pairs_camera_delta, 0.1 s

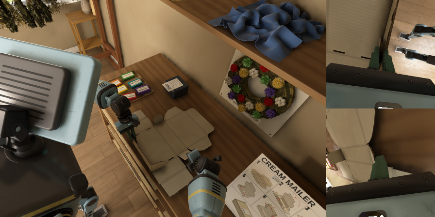R 135 248 945, -18 10 98, 47 88 0, 0. L -158 154 1010, 18 82 55, -81 44 -38, 9. Base. Camera 946, 3 -62 -78

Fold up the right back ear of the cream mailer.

R: position x=-16 y=-27 z=+4 rotation rx=-1.2 ry=+0.2 rz=-0.9 | L: position x=+3 y=+4 z=+0 rotation rx=+3.0 ry=-1.0 rz=+1.6 grip=-9 | base forward=+0 left=+0 turn_left=+0.0
